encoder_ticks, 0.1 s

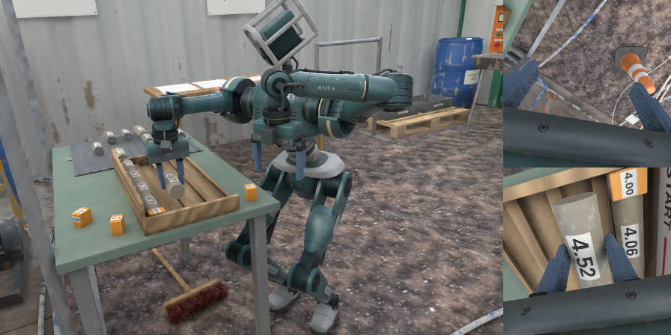R joints 95 9 -80 59 -91 102 -13, 562 -50 95, -1 0 -100, 89 -45 -1, 42. L joints 120 46 -104 91 111 -98 43, 478 252 163, 0 0 -100, 0 100 0, 110. Torso joints 243. Base. Camera 1185 724 507, -73 -57 -37, -60 80 -5
3130,2154,1132,2714,1014,3208,1894,42,3418,2576,860,3079,3308,936,2538,110,243,0,0,2048

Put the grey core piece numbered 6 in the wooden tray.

3131,2155,1133,2714,1015,3208,1895,32,3418,2575,860,3079,3308,935,2538,110,243,0,-2,2057
